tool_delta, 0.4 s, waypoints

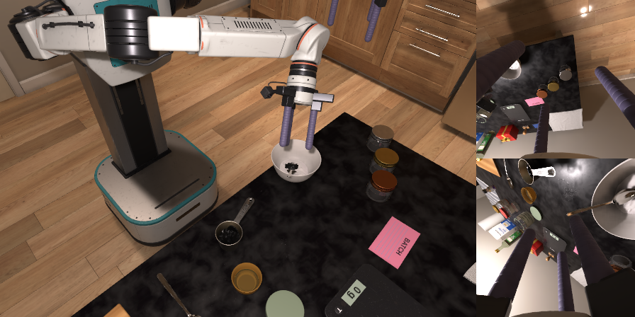R 131 574 573, -13 74 -66, -27 62 74, 60. L 310 418 854, 0 100 0, 73 0 68, 116. Camera 759, 0 74 67, 100 0 0

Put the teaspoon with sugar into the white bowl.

R507484475500500500500 L500500500500500500500
